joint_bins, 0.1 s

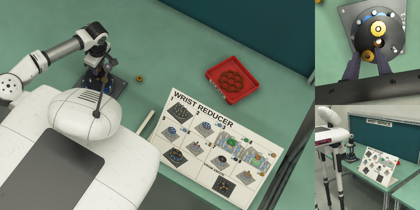R joints -99 109 85 121 71 84 -113, 569 237 101, 0 0 -100, -100 -2 0, 31. Torso joints 595. Base. Camera -302 -385 1791, 44 18 -88, 50 -86 7

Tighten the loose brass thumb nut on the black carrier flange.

128 128 128 128 128 128 128 1 128 128 128 128
